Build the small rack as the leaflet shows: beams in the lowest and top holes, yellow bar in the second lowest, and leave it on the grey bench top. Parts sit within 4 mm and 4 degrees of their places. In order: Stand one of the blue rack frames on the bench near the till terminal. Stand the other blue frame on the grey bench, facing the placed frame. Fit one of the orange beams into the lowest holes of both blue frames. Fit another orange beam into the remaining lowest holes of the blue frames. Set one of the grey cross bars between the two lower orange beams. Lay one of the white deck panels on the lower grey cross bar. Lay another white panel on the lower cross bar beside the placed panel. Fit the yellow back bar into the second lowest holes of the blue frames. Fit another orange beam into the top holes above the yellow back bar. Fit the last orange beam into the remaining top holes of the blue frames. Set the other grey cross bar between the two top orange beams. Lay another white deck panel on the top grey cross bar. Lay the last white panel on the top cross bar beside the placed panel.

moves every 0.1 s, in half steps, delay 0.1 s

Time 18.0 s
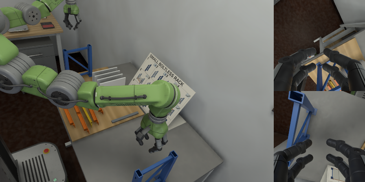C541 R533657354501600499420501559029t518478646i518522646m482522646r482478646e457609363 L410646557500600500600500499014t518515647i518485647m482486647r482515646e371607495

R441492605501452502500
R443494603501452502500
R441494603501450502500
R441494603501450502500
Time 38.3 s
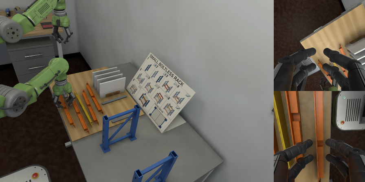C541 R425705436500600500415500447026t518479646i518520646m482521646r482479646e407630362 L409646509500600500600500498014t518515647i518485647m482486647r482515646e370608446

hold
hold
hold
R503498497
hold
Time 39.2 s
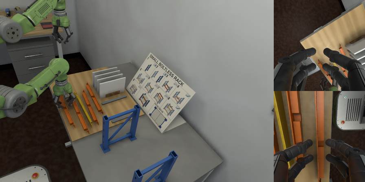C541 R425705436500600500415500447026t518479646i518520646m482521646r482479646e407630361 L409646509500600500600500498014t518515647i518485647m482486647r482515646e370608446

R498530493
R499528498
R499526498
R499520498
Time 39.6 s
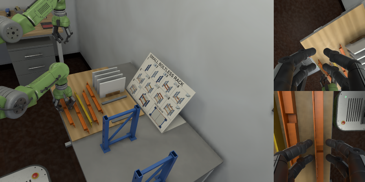C541 R425711435500600500415500447026t518479646i518520646m482521646r482479646e407632361 L409646509500600500600500498014t518515647i518485647m482486647r482515646e370608446

hold
R499502496
hold
hold
hold
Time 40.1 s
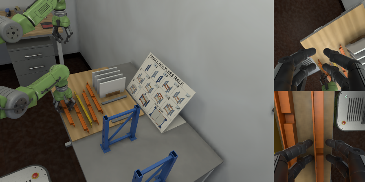C541 R425714435500600500415500447026t518479646i518520646m482521646r482479646e407632362 L409646509500600500600500498014t518515647i518485647m482486647r482515646e370608446

Rt500504500i500496500m500496500r500504500
hold
Rt500504500m500496500r500504500
Rt500504500i500496500m500496500r500504500
Rt500504500i500496500m500496500r500504500
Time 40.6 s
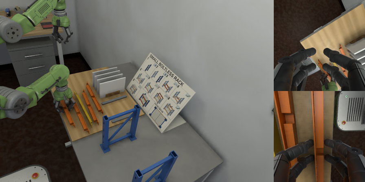C541 R425714435500600500415500447019t518483646i518517646m482518646r482482646e407632362 L409646509500600500600500498014t518515647i518485647m482486647r482515646e370608446

Rt500499500i500499500m500496500r500504500
Rt500504499i500494498m500494498r500506498
Rt500513495i500481492m500481492r500518492
Rt500523489i500470484m500470484r500530484
Rt500524487i500467481m500467481r500533481
hold
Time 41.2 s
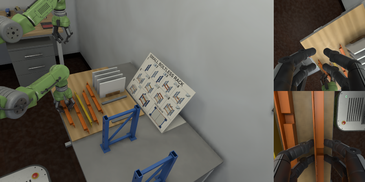C541 R425714435500600500415500447013t518486646i518515646m482514646r482485646e407632362 L409646509500600500600500498014t518515647i518485647m482486647r482515646e370608446

Rt500522488
hold
hold
R500484498500502500500
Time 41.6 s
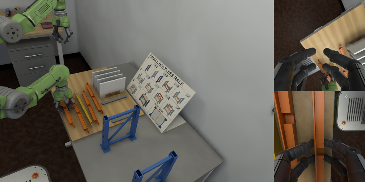C541 R425714435500600500415500447012t518486646i518515646m482514646r482486646e407632362 L409646509500600500600500498014t518515647i518485647m482486647r482515646e370608446

R501470496500504500500
R501468490500512500500
R501476480500522500500
R502480459500532500500
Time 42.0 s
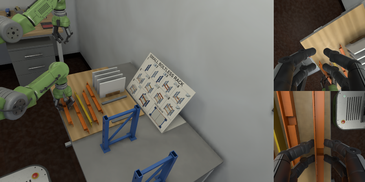C541 R425709434500600500412500452012t518486646i518515646m482514646r482486646e407632360 L409646509500600500600500498014t518515647i518485647m482486647r482515646e370608446

R505480439500540500500
R508478418500552500500
R510478402498562500500
R512480394498566500500
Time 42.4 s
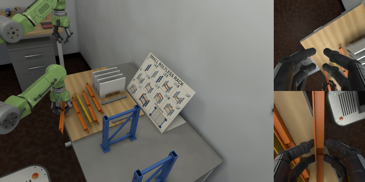C541 R427704420500600501401500484012t518486646i518515646m482514646r482486646e405635348 L409646509500600500600500498014t518515647i518485647m482486647r482515646e370608446

R516482397498568500500
R521486400500568502500
R522488404500568502500
R525488407498568500500
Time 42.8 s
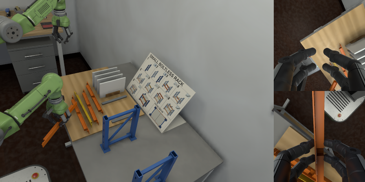C541 R431701399499600501406499533012t518487646i518515646m482514646r482486646e401638329 L409646509500600500600500498014t518515647i518485647m482486647r482515646e370608446

R529490410498568500500
R534492416498568500500
R539494419498568500500
R545496427498568500500
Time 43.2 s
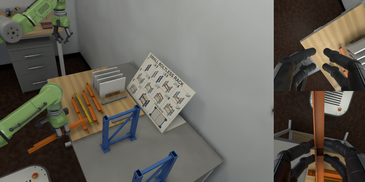C541 R437698381500600501433499574012t518487646i518515646m482514646r482486646e395638317 L409646509500600500600500498014t518515647i518485647m482486647r482515646e370608446

R552498433498568500500e486496497
R561500439498568500500e496498509
R568500445500568500500e506500518
R574502451500568500500
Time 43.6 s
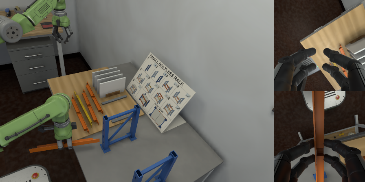C541 R449698367499600501477499597012t518487646i518515646m482514646r482486646e391637315 L409646509500600500600500498014t518515647i518485647m482486647r482515646e370608446

R582504455498568500500
R587506458499568498500
R593506459499568498500
R599508461499568498500
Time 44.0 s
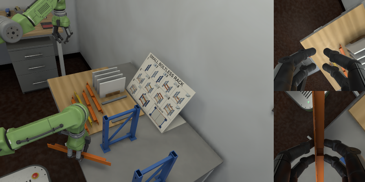C541 R467699358500600501527499596012t518487646i518515646m482514646r482486646e397639321 L409646509500600500600500498014t518515647i518485647m482486647r482515646e370608446

R604510462498566500500
R601512466500560500500
R596512471500554498500
R580514477499546498500
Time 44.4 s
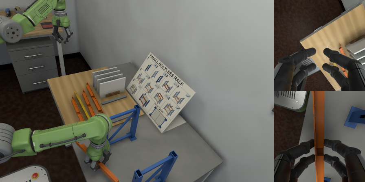C541 R488702351499600501568500573012t518487646i518515646m482514646r482486645e413639326 L409646509500600500600500498014t518515647i518485647m482486647r482515646e370608446

R562514485499538498500
R539516491500524498500
R521514497500512498500
R508508500500506498500
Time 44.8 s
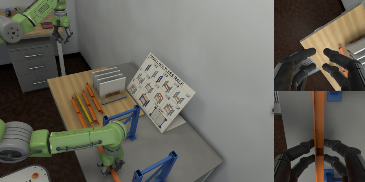C541 R501706348499600500584500555012t518487646i518515646m482514646r482486645e425638328 L409646509500600500600500498014t518515647i518485647m482486647r482515646e370608446

R502502500
hold
hold
hold
hold
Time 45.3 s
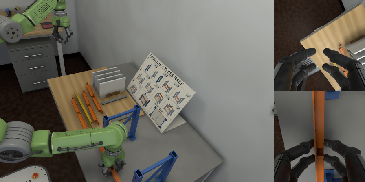C541 R501707348500600500584500554012t518487646i518515646m482514646r482486645e427638328 L409646509500600500600500498014t518515647i518485647m482486647r482515646e370608446

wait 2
R496498499
hold
R498498500
hold
R500498500
R507496504
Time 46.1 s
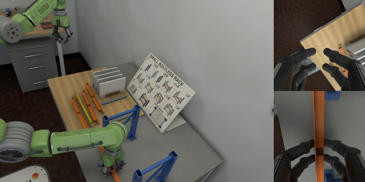C541 R501707348500600500584500554012t518487646i518515646m482514646r482486645e426638328 L409646509500600500600500498014t518515647i518485647m482486647r482515646e370608446

R516496510
R518496511
R515496508499498498500
R509498504
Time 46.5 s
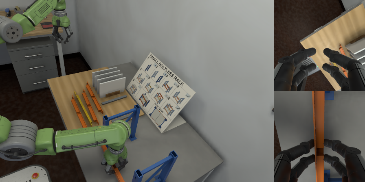C541 R504707350500600500584500554012t518487646i518515646m482514646r482486645e429637330 L409646509500600500600500498014t518515647i518485647m482486647r482515646e370608446

R505500503500500500500
R501500502
R504500501
R505500503
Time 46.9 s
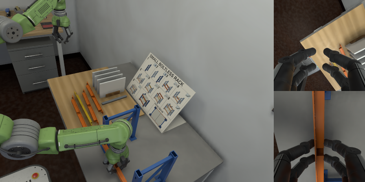C541 R506707351500600500584500554012t518487646i518515646m482514646r482486645e431637330 L409646509500600500600500498014t518515647i518485647m482486647r482515646e370608446

R507498504t500521489i500467481r500531483
hold
R502498500
R500502500
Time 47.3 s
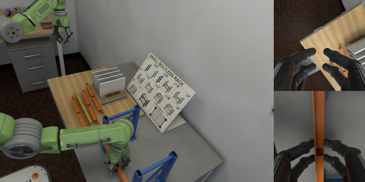C541 R507707352500600500584500554012t518486646i518514646m482514646r482486646e433636331 L409646509500600500600500498014t518515647i518485647m482486647r482515646e370608446

R498506500
R498508500
R499510498
hold
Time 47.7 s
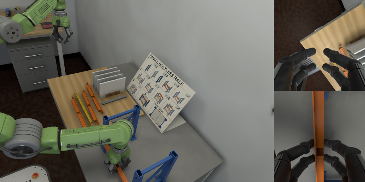C541 R507709352500600500584500554012t518486646i518514646m482514646r482486646e433636331 L409646509500600500600500498014t518515647i518485647m482486647r482515646e370608446

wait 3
Rt500517492i500475487m500475487r500524488
Rt500506498i500491497m500491497r500509497
Rt500499500i500501500m500501500r500499500
Rt500499500i500501500m500501500r500499500
Rt500498500i500501500m500501500r500499500
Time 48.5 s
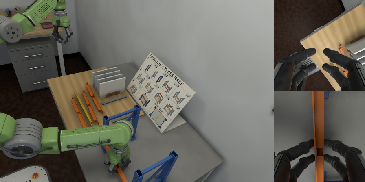C541 R507709352500600500584500554016t518485646i518516646m482516646r482484646e433636331 L409646509500600500600500498014t518515647i518485647m482486647r482515646e370608446

Rt500498500i500501500m500501500r500498500
Rt500497500i500502500m500502500r500497500
Ri500502500m500502500
Ri500502500m500503500
Rt500499500i500502500r500498500
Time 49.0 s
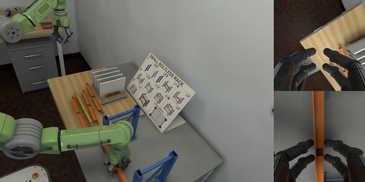C541 R507709352500600500584500554022t518481646i518518646m482518646r482481646e433637331 L409646509500600500600500498014t518515647i518485647m482486647r482515646e370608446

Rt500499500m500502500
R498498500t500498500i500502500
hold
R498496500m500501500
R499494498
R499480498
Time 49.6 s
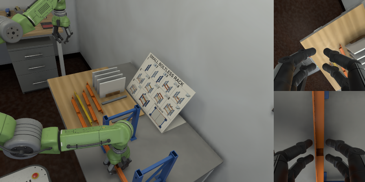C541 R507709352500600500584500554026t518479646i518521646m482521646r482480646e433637331 L409646509500600500600500498014t518515647i518485647m482486647r482515646e370608446

R498468500500498500500
R494466500500490500500
R490474499500482502500
R482482499500478502500
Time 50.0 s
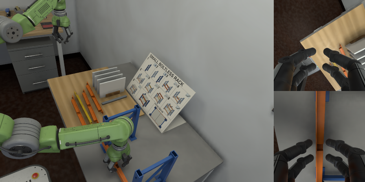C541 R506703352500600500581500558026t518479646i518521646m482521646r482480646e432636331 L409646509500600500600500498014t518515647i518485647m482486647r482515646e370608446

R473484501498472501500
R458484504497464503500
R445484507497454503500
R431486511497444503500
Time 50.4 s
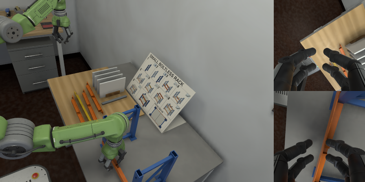C541 R500700353499600498565502576026t518479646i518521646m482521646r482480646e427636330 L409646509500600500600500498014t518515647i518485647m482486647r482515646e370608446

R423490518495438503500
R426494525493436502500
R430496532493436502500
R436498540493434502500
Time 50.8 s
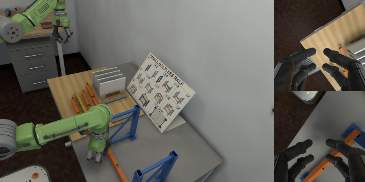C541 R484698357500600494525506597027t518479646i518521646m482521646r482480646e415638329 L409646509500600500600500498014t518515647i518485647m482486647r482515646e370608446

R443498545495434503500
R447500553495436503500
R450500558494436500500
R454500561494436499500
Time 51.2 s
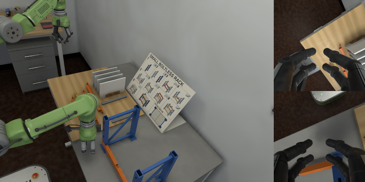C541 R472698368503599489477511597027t518479646i518521646m482521646r482480646e408637328 L409646509500600500600500498014t518515647i518485647m482486647r482515646e370608446

R457502565496436499500
R460502568496436499500
R462502569497436497500
R466502570499436498500
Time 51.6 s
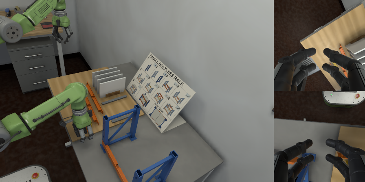C541 R463698382510599488435516575027t518479646i518521646m482521646r482480646e406637331 L409646509500600500600500498014t518515647i518485647m482486647r482515646e370608446

R465502572499436498500
R467502572499436496500
R469502573499436496500
R469504573499436496500
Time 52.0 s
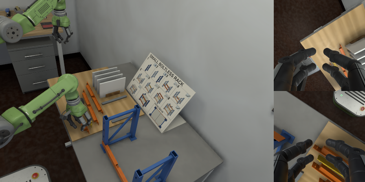C541 R456699398518598492409519536027t518479646i518521646m482521646r482480646e406637335 L409646509500600500600500498014t518515647i518485647m482486647r482515646e370608446

R469504575501438496500
R471506575501438494500
R472506571503438495500
R476508564503444497500
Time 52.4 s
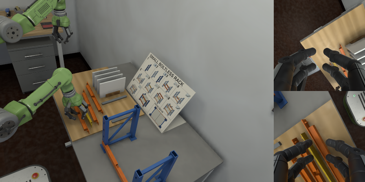C541 R450700415523597501403523491027t518479646i518521646m482521646r482480646e406636342 L409646509500600500600500498014t518515647i518485647m482486647r482515646e370608446

R479508557503450497500
R485510544503460497500
R489508528502468499500
R493510513502478499500
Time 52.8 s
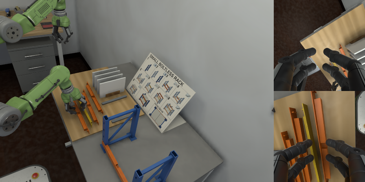C541 R446702427523597510412525459027t518479646i518521646m482521646r482480646e407636347 L409646509500600500600500498014t518515647i518485647m482486647r482515646e370608446

R497506505502484499500
R499504498
hold
hold
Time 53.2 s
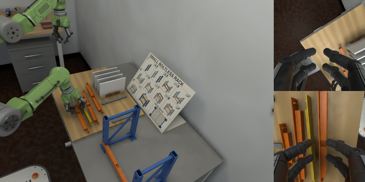C541 R445704428523597513417526450027t518479646i518521646m482521646r482480646e406636347 L409646509500600500600500498014t518515647i518485647m482486647r482515646e370608446

hold
hold
R500498498
hold
R500498498500498500500
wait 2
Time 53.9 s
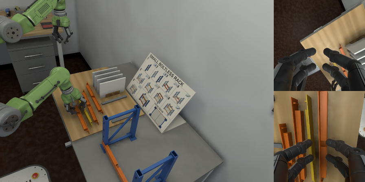C541 R446704428523597513417526450027t518479646i518521646m482521646r482480646e406636347 L409646509500600500600500498014t518515647i518485647m482486647r482515646e370608446

hold
R499510496
R499522496502500500500
R499530496
R499528498
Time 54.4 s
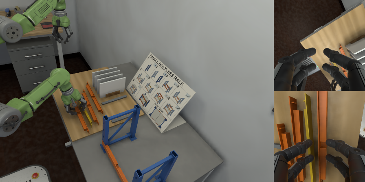C541 R446706428523597513417526450027t518479646i518521646m482521646r482480646e406637347 L409646509500600500600500498014t518515647i518485647m482486647r482515646e370608446

R499526498
R499518498
R499510496
Re502488507
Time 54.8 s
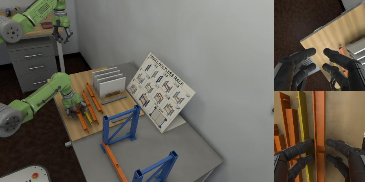C541 R446712428522597513417526450027t518479646i518521646m482521646r482480646e407638347 L409646509500600500600500498014t518515647i518485647m482486647r482515646e370608446

hold
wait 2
Rt500502500i500498500m500498500r500502500
Rt500504500i500496500m500496500r500504500
Rm500496500
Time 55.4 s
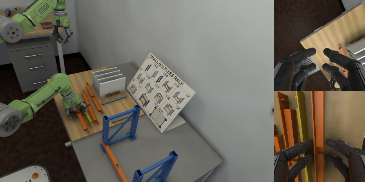C541 R445712428522597513417526450026t518479646i518521646m482521646r482480646e407637347 L409646509500600500600500498014t518515647i518485647m482486647r482515646e370608446

Rt500504500i500496500m500496500r500504500
Rt500504500i500496500m500496500r500504500
Ri500496500m500495500r500501500
R500500498t500504499i500493498m500493498r500507498
Rt500513494i500480491m500480491r500520491
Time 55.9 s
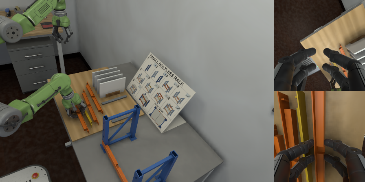C541 R446712428522596514417526450017t519484647i518517647m482517647r482483647e407637347 L409646509500600500600500498014t518515647i518485647m482486647r482515646e370608446

Rt500522489i500469483m500469483r500532483
Rt500523488i500468481m500468481r500533481
R499498498i500468482
Rt500521489r500531483
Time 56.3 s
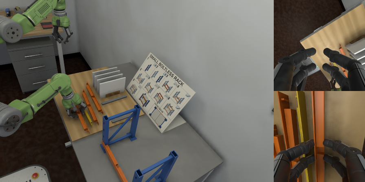C541 R446712428522596514417526450013t518486645i518515646m482515646r482486645e407637348 L409646509500600500600500498014t518515647i518485647m482486647r482515646e370608446

hold
Rm500468482
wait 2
R499484498
R499468498
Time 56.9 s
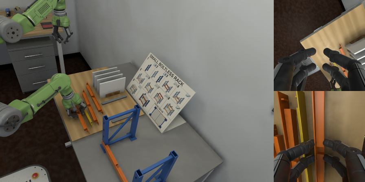C541 R446712428522597514417526450013t519486645i518515646m482515646r482486645e407637348 L409646509500600500600500498014t518515647i518485647m482486647r482515646e370608446

R499448498
R499434496
R499422496
R499418496
